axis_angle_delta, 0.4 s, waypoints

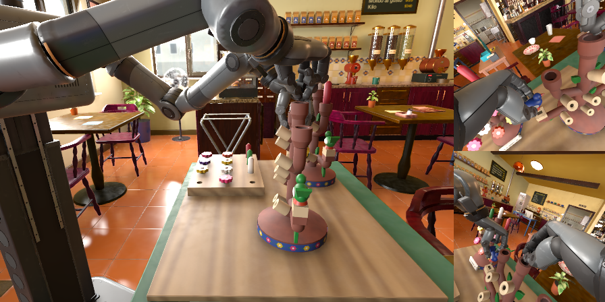R 744 96 324, 3 55 -83, 59 66 46, 0, tips 17 41 123, 24 52 125, 6 50 124, -13 41 61. L 714 228 218, 7 -23 -97, -97 -23 -1, 16, tips 17 -29 123, 25 -63 125, 6 -61 124, -14 -43 57. Base. Camera 825 -409 369, -41 86 -31, 91 42 -2

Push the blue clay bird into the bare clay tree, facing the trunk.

right position: 0.0 0.0 0.0; rotation: -0.98 -0.20 0.06 0.5; thumb: 0.1 0.3 0.0; index: 0.0 -0.2 -0.1; middle: 0.0 0.0 0.0; ring: 0.0 0.0 -0.1
left position: 0.0 0.0 -0.3; rotation: -0.04 -0.39 0.92 0.2; gripper: 0.1; thumb: 0.4 -3.1 -1.2; index: -0.2 2.0 -0.7; middle: 0.0 1.5 -0.7; ring: 0.0 0.1 0.0
base: 0.0 0.0 0.0
